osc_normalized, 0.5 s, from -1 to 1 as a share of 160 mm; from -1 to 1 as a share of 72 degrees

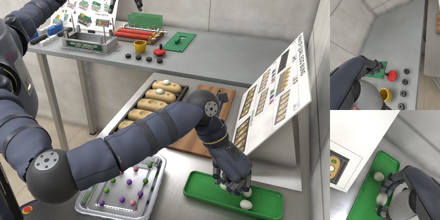R 578 -495 43, -12 12 -99, 70 -69 -17, 21, tips 15 28 124, 24 64 125, 6 65 125, -10 40 63, -21 39 57. L 501 279 254, 0 0 -100, -100 0 0, 96, tips 15 12 123, 21 -106 124, 4 -106 125, -13 -107 122, -28 -104 102. Camera 291 -941 605, 24 79 -56, 96 -30 -1

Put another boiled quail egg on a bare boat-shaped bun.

[-0.062, 0.350, 0.249, -0.023, -0.046, 0.447, 0.87, 0.000, 0.000, 0.000, -0.003, -0.008, -0.002, 0.003, -0.009, -0.003, -0.006, 0.006, -0.011, -0.002, 0.007, -0.008, 0.000, 0.000, 0.000, 0.000, 0.000, 0.000, -1.00, 0.000, 0.000, 0.000, 0.000, 0.000, 0.000, 0.000, 0.000, 0.000, 0.000, 0.000, 0.000, 0.000, 0.000, 0.000]
